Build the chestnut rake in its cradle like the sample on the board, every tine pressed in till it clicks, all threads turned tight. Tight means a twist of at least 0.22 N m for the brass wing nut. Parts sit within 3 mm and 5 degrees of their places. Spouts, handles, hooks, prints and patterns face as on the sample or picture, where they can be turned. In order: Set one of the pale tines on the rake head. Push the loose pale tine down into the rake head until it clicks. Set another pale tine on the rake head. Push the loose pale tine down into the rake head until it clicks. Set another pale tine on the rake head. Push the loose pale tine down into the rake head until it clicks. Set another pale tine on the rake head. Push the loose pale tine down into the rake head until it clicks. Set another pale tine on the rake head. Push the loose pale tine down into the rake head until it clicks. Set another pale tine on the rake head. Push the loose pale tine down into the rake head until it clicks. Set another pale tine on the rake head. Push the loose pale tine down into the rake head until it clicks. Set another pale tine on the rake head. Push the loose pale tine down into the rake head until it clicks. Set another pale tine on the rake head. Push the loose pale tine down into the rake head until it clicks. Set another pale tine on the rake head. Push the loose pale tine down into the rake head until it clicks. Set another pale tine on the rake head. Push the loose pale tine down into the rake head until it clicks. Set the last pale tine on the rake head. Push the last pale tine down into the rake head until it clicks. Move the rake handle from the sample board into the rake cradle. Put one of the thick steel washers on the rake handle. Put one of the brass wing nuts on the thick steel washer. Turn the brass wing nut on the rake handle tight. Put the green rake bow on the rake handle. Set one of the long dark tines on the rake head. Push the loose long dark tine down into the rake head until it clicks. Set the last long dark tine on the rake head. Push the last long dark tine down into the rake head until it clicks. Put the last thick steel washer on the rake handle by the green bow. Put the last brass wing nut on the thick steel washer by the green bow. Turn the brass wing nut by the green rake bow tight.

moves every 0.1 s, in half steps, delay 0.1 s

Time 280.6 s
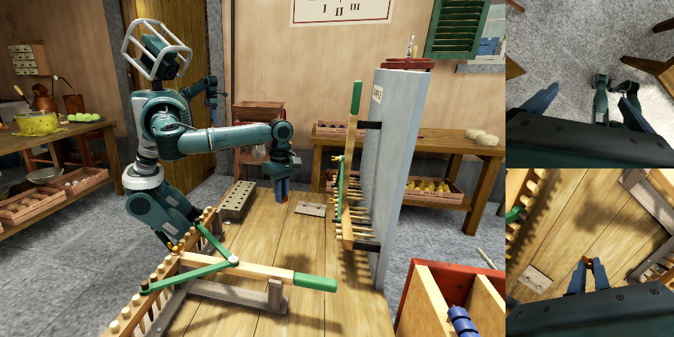C522 R524603427505600493418500442015e444554422 L445581636501600500529500404110e392552684

R444500404500524500500
R443500405498522501500e451502489 Le501500502
R443500407498524501500
R443500407499524498500
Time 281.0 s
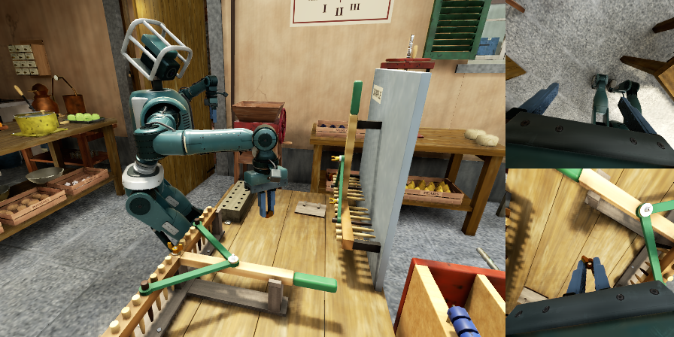C522 R511603406503600492410500457015e434554420 L445581636501600500529500404110e392552684

R443500407497524499500
R450500417498520501500
R458504429498518501500
R465508441497514499500
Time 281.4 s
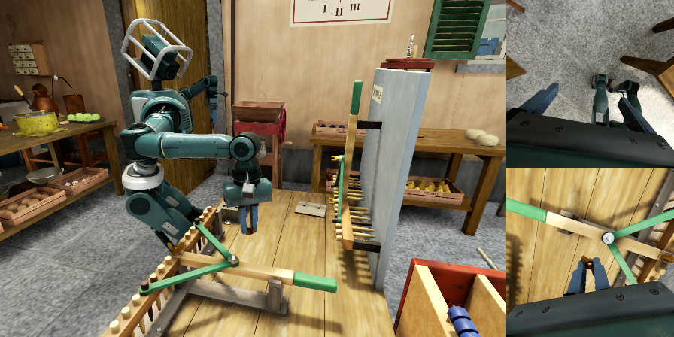C522 R499604386502600491403500474015e428553419 L445581636501600500529500404110e392552684

R472512451497512499500
R479522463500510500500
R485528476500508500500
R493518488
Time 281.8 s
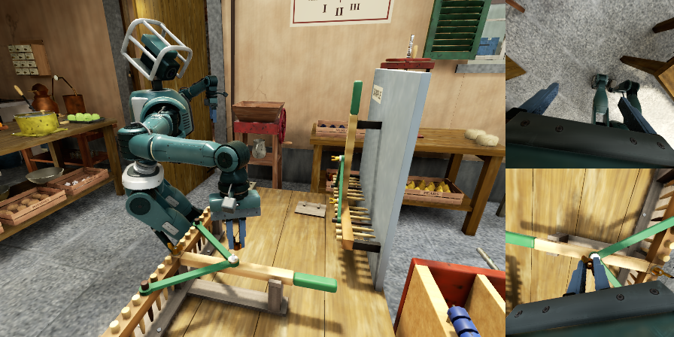C522 R495607378502600491402500481015e427553419 L445581636501600500529500404110e392552684

R496506495
hold
hold
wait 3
R500504509
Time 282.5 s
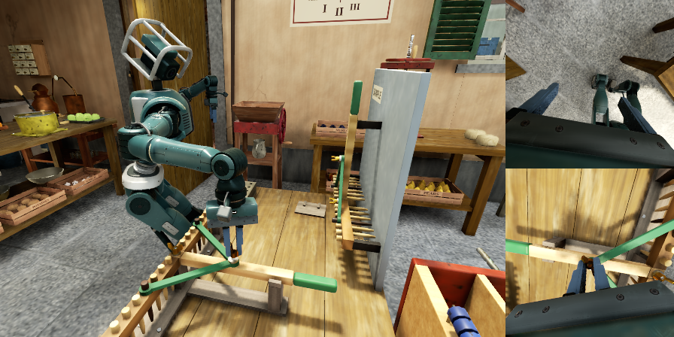C522 R494609377502600490402500482015e427553419 L445581636501600500529500404110e392552684

R498506516e488506499
R496508519
R495508518
hold
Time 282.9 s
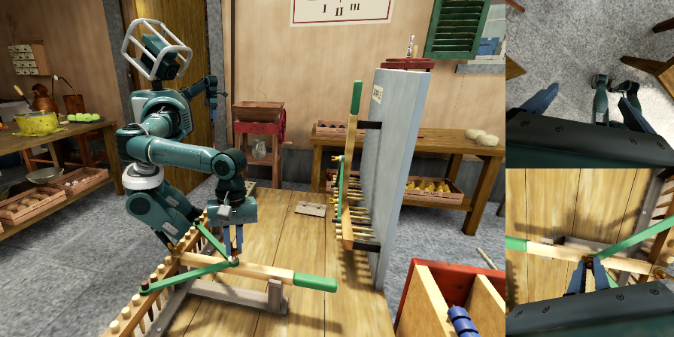C522 R493610380502599490402500482015e424554419 L445581636501600500529500404110e392552684

R500502504
hold
hold
R499502498
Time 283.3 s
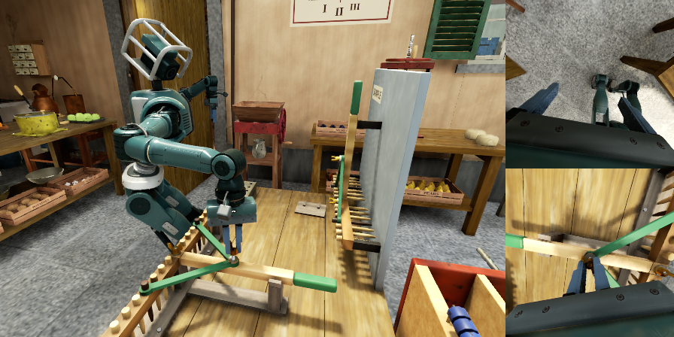C522 R493611381502600490402500482015e424554419 L445581636501600500529500404110e392552684

R499508498
R500512500
R500512500
R500512500
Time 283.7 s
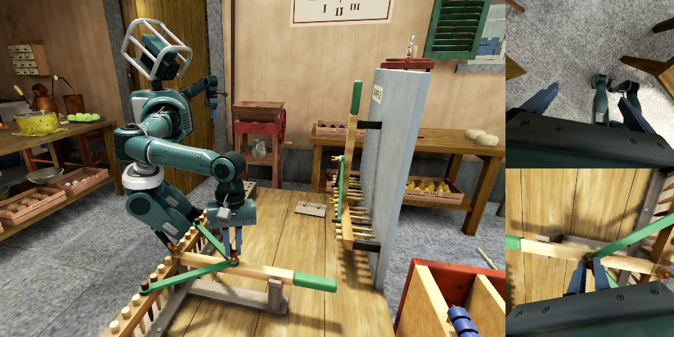C522 R493613381502599490402500482015e424554419 L445581636501600500529500404110e392552684

R500512500
hold
R500506500500502500500
R500506500500514500500
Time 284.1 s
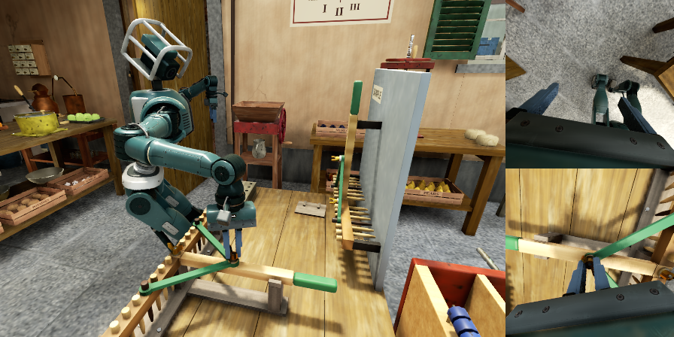C522 R493614381502599490401500484015e424554419 L445581636501600500529500404110e392552684

R500506500500528500500
R500506500500536500500
R500506500500538500500
R500506500502538499500
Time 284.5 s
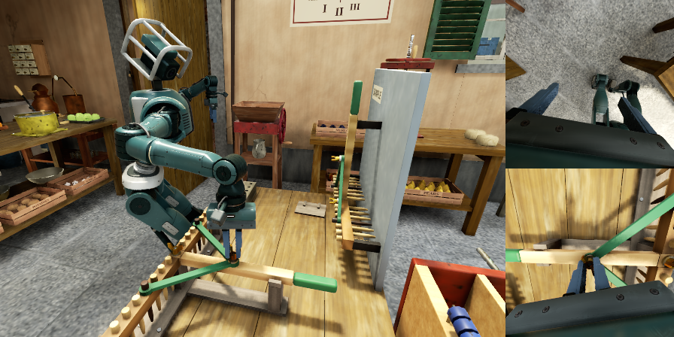C522 R493614381500599490400500506015e425553419 L445581636501600500529500404110e392552684

R500506500502536499500
R500506500501522502500
hold
R500504500500502500500
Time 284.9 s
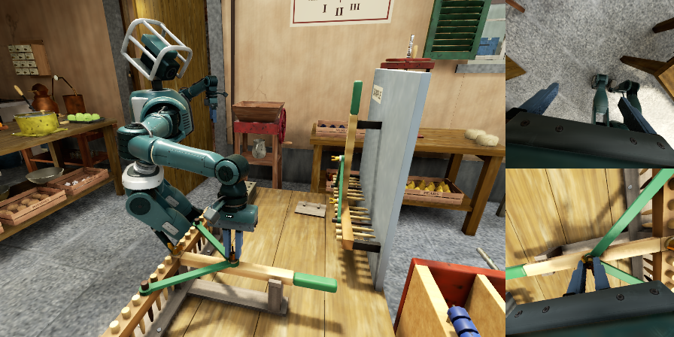C522 R493614381498599490403500522015e426553419 L445581636501600500529500404110e392552684

hold
hold
R500506500500500500512
hold
hold
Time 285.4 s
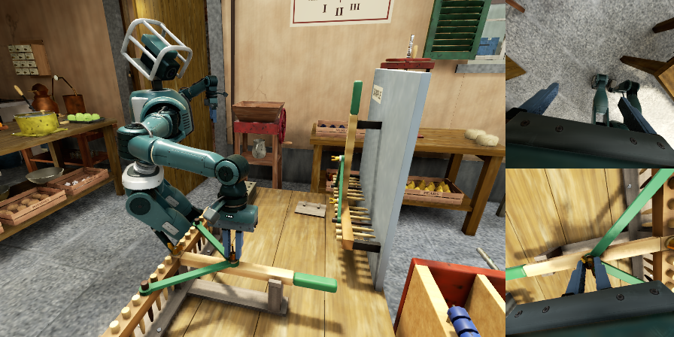C522 R493615381498600490403500523026e426553419 L445581636501600500529500404110e392552684

hold
R500496500502500499513
R501490502512500497500e502510499
R503484503520500496500
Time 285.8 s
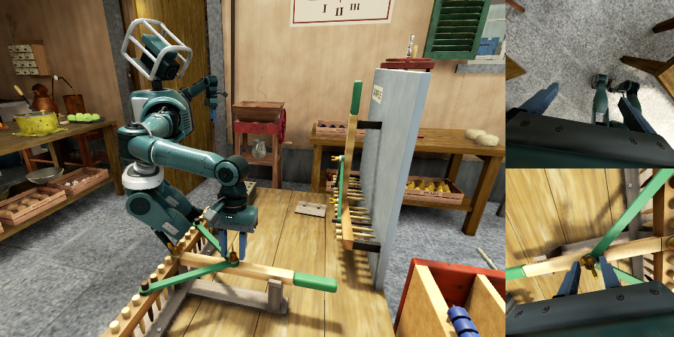C522 R493613381499600496403500523040e427554419 L445580636501600500529500404110e392552684

R503488503
R501494502506500499500
R500498500502500499500
hold
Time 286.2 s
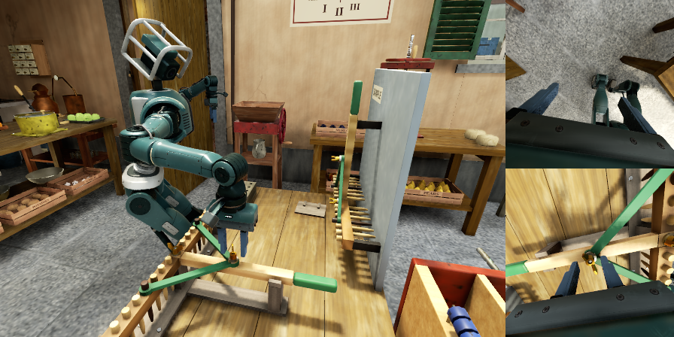C522 R493612382500600501403500523040e428554419 L445581636501600500529500404110e392552684

hold
hold
R489496500500500500512
R479492498500502500500
R469494485500508500500
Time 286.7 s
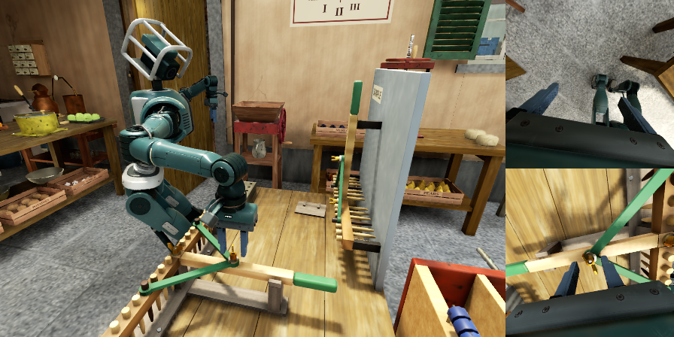C522 R491611381501600500403500523052e426554419 L445581636501600500529500404110e392552684

R464498474500514500500
R460502485500518500500
R458502510501520502500
R472500536501520502500
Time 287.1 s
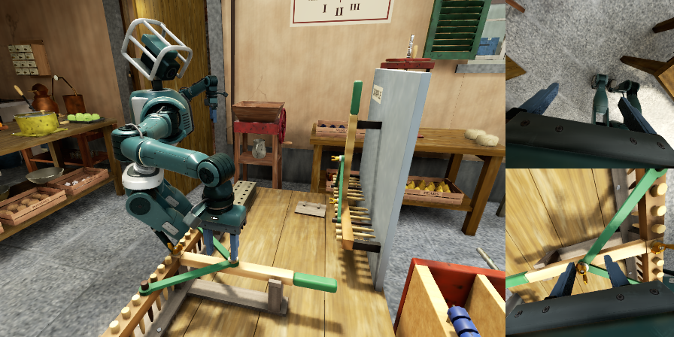C522 R484611379501600500406501535053e419553419 L445581636501600500529500404110e392552684

R491500554501518502500e466500502
R519500557500518500500e491504500
R541500548500518500500e517504499
R551500530503516501500
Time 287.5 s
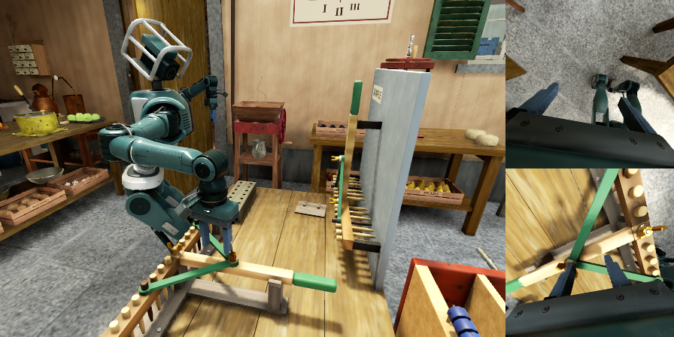C522 R486611389500600499413501548052e416554419 L445580636501600500529500404110e392552684

R546500495502516499500
R529500467502516499500
R506500454502518499500
R477500458499518498500
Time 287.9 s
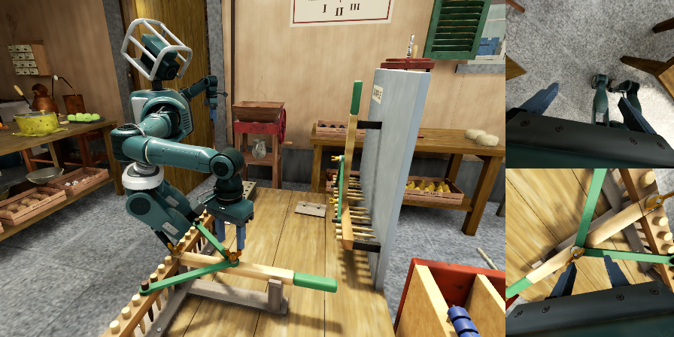C522 R492611386499600500418499558052e425554419 L445581636501600500529500404110e392552684

R456502469497518499500
R453502497498520501500
R465500524500520500500e454500501
R492500545500520500500e468506501
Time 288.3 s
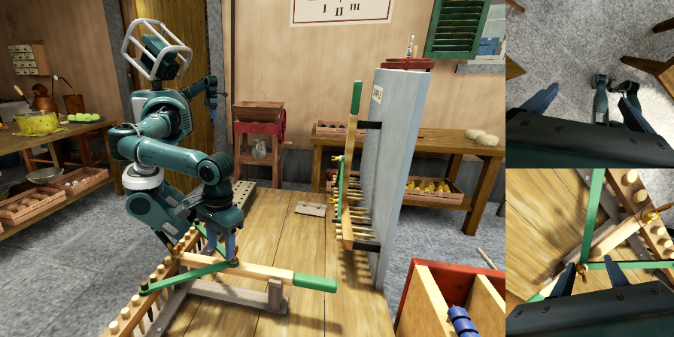C522 R484611382500600500427500569053e417553419 L445580636501600500529500404110e392552684

R515500553501518502500
R542500545503518501500
R556500528502518499500
R559500509502514499500
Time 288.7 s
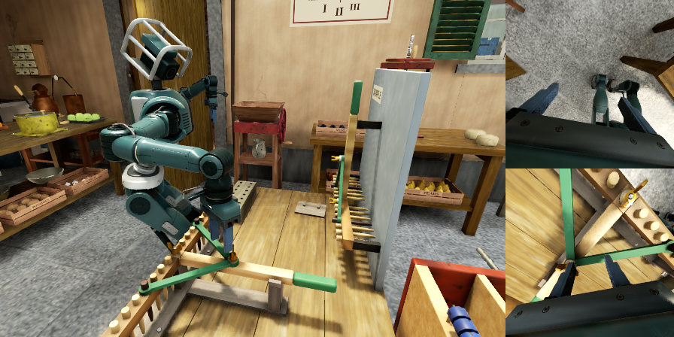C522 R487611389499600499440500580052e419553419 L445580636501600500529500404110e392552684

R545500484502514499500
R513500461501516497500
R482502453499518498500
R460500469499518498500
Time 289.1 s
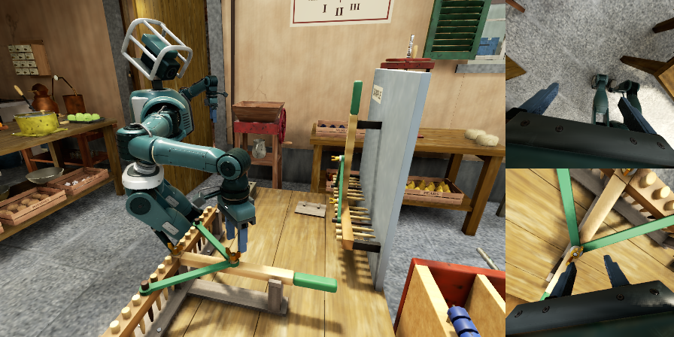C522 R493611385500600501450500587052e426553419 L445581636501600500529500404110e392552684

R449500490500520500500
R456500515500520500500e452500499
R479500536500520500500e463502501
R511500545500518500500e489502500
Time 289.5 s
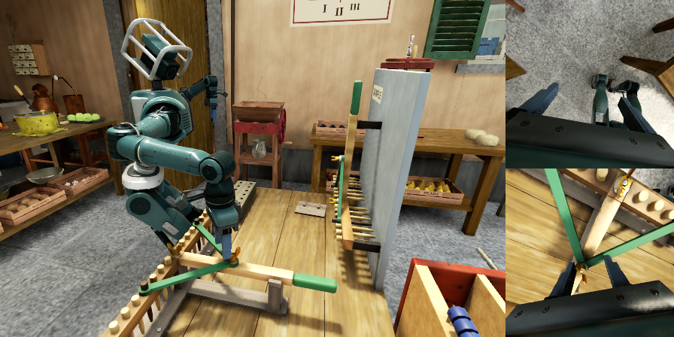C522 R485612386501600500462500593053e417553419 L445581636501600500529500404110e392552684

R537500543501518502500e517506499
R555500526500518500500
R563500505500518500500
R555500486502514499500
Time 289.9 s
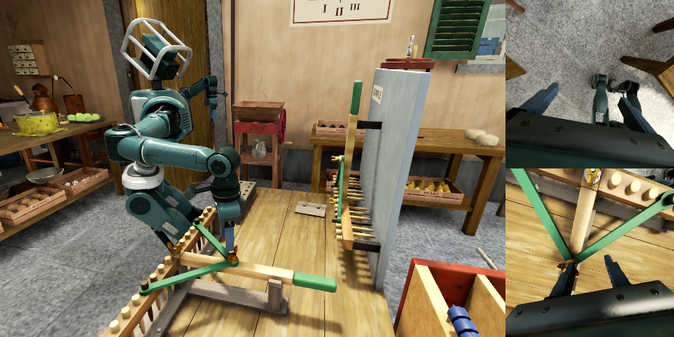C522 R491612391499600499477501597052e423554419 L444580636501600500529500404110e392552684

R542500472502512495500
R521502464
R483504462
R479504468
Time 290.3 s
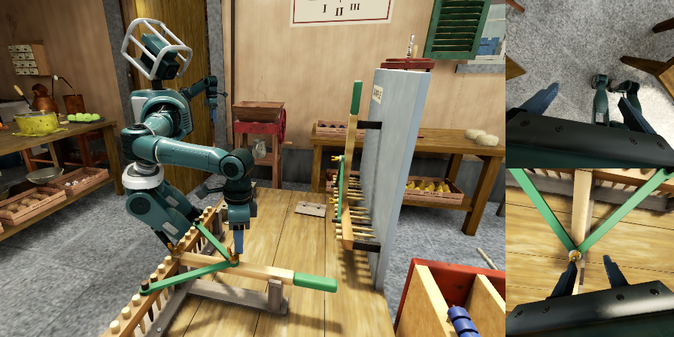C522 R495611387499600502486498599049e428554419 L444581637501600500529500404110e392552684

hold
hold
hold
R492506473494488501474
